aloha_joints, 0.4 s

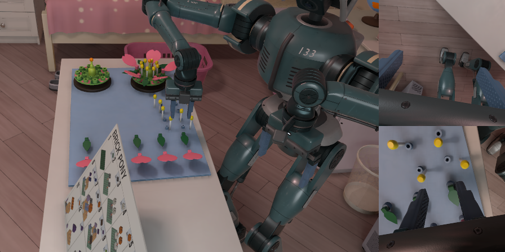R joints 98 53 -106 130 -91 83 -158, 330 -192 91, -4 -5 -100, -82 57 0, 42. L joints 119 57 -101 110 -70 98 -127, 409 252 257, 0 0 -100, 0 -100 0, 110. Torso joints 360. Base. Camera 1037 584 858, -55 -57 -61, -77 63 10
[2.081, 0.987, -1.761, 1.914, -1.229, 1.702, -2.218, 1.00, 1.713, 0.919, -1.854, 2.272, -1.592, 1.444, -2.763, 0.38, 0.360, 0.000, 0.000, 0.000]

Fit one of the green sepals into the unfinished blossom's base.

[2.082, 0.987, -1.760, 1.912, -1.227, 1.704, -2.219, 1.00, 1.694, 0.827, -1.891, 2.263, -1.629, 1.404, -2.802, 0.38, 0.359, 0.000, 0.000, 0.000]
